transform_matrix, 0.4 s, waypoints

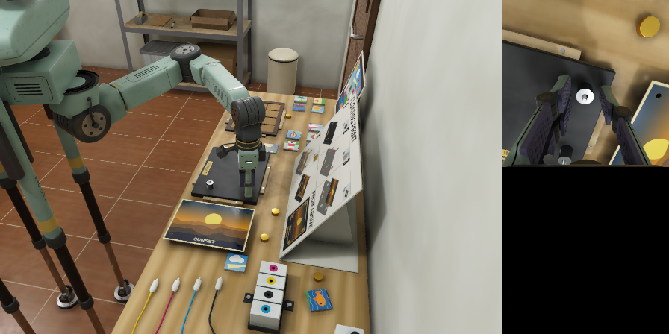R 661 -94 43, 0 0 -100, -3 -100 0, 34. Base. Camera 589 -902 757, 8 78 -62, 100 -9 1
matrix: 1.000 -0.030 0.003 0.661 -0.030 -1.000 -0.004 -0.094 0.003 0.004 -1.000 0.043; gripper: 0.034
base: 0.000 0.000 0.000

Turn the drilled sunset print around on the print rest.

matrix: 1.000 0.001 0.004 0.659 0.001 -1.000 -0.004 -0.096 0.004 0.004 -1.000 0.069
